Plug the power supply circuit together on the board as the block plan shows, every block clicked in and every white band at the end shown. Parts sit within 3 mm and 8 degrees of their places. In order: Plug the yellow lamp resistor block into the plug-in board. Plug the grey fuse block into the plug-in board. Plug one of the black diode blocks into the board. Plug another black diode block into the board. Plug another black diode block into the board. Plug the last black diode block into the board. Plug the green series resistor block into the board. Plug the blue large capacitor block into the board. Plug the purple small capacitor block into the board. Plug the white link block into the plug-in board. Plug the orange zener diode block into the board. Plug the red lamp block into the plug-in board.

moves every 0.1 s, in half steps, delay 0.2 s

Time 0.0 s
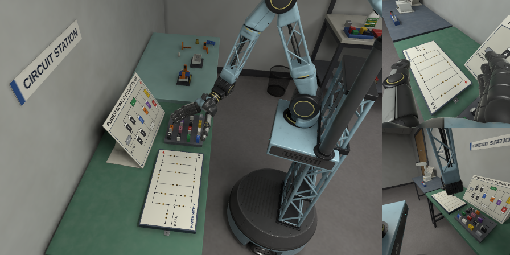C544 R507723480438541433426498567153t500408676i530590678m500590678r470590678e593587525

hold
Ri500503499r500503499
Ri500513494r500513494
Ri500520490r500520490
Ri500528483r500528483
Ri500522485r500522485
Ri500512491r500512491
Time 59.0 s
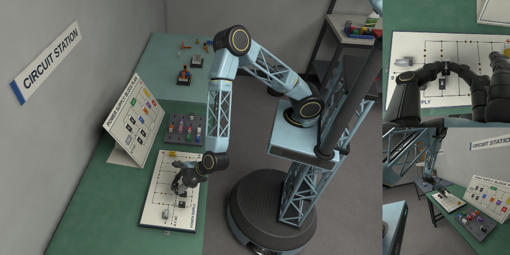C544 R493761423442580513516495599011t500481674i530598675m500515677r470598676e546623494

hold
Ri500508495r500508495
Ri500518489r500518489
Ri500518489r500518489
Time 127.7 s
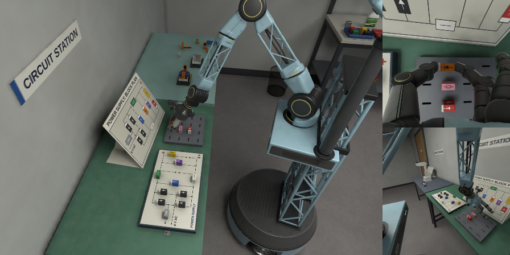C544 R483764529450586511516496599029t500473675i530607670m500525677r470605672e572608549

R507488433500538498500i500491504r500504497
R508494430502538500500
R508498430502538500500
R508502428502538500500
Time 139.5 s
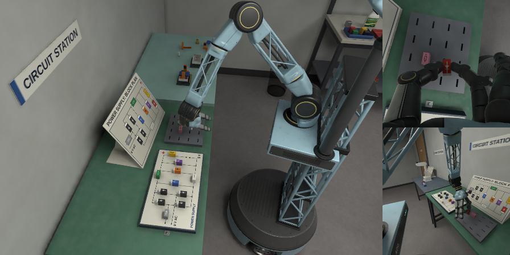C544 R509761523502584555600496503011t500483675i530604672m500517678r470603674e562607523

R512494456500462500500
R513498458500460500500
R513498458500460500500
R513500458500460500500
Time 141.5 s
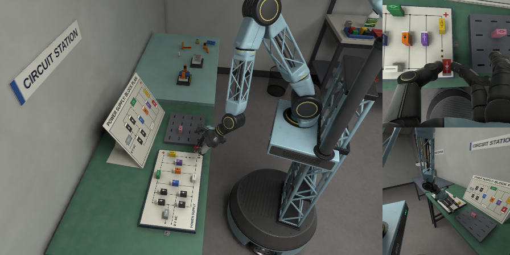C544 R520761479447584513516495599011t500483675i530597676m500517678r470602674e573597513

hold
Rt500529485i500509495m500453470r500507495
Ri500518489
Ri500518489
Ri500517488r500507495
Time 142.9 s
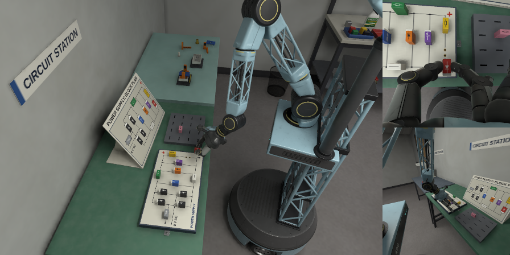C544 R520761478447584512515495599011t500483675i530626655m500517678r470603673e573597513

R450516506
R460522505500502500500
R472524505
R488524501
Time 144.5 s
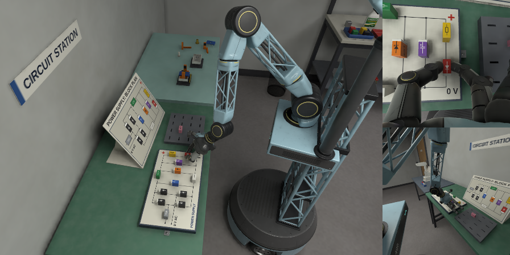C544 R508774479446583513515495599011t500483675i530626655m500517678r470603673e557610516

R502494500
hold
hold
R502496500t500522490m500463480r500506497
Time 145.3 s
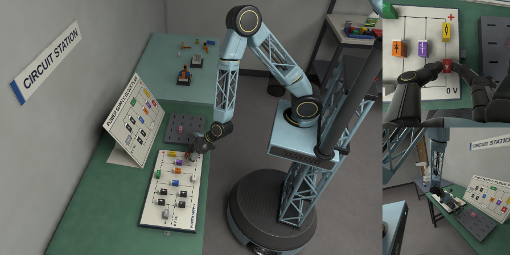C544 R508773479447584513515495599012t500482676i530626655m500518678r470606671e558609516

R500492500t500500499m500500499
R500476500t500497499m500501499r500502499e521482503
R502458501t500494500i500500501m500504499r500508494
R503434512t500494500i500499501m500504499r500512491
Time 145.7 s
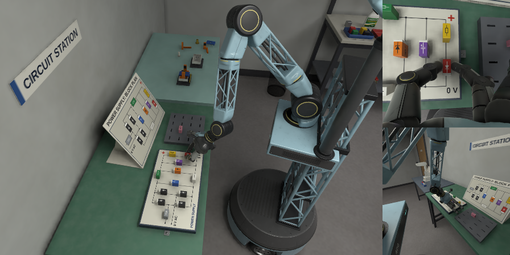C544 R508772479447584512515495599017t500481675i530626655m500520679r470604673e559609516

R504418524t500496501m500503500r500509494
R506416550r500516488
R509428574r500513490
R510442592r500507495
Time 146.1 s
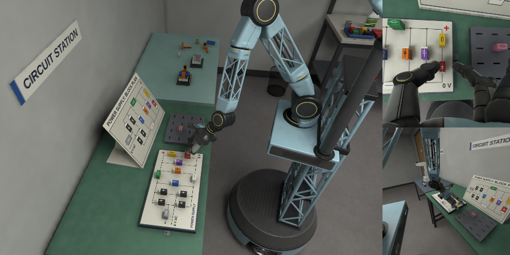C544 R508758482447584512515495599025t500475676i530625657m500523678r470610669e572598516

R509454601r500505495
R511460600r500504496
R511462596
R508468578
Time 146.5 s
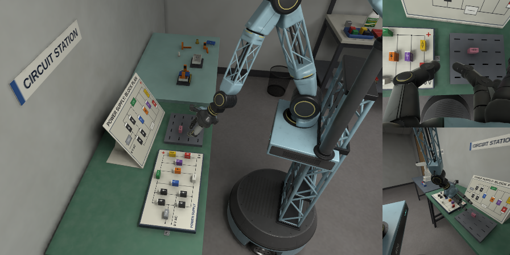C544 R511746501447584512515495599026t500474676i530625656m500524678r470621660e592586519

R507478556
R503490528
R502498510
R500500502
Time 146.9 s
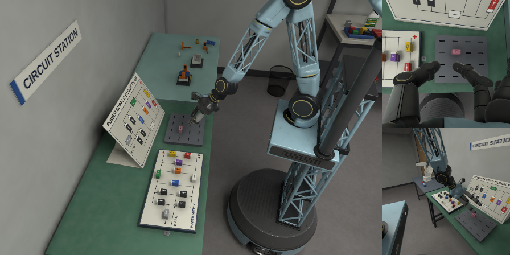C544 R512740516447584512515496599026t500474676i530625656m500524678r470624657e604582521

hold
hold
hold
hold
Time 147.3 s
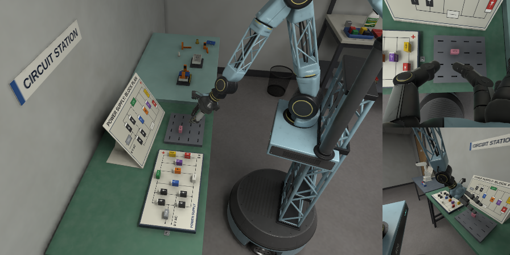C544 R512740516447584512515495599026t500474676i530625656m500524678r470624657e605581521

hold
hold
hold
hold
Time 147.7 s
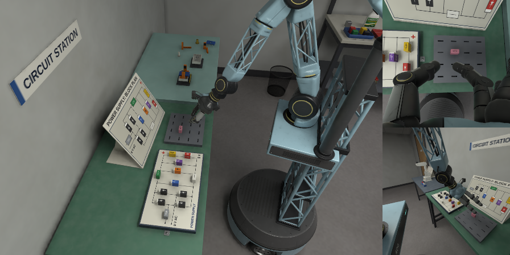C544 R512740516447584512515495599026t500474676i530625656m500524678r470624657e605581521

done
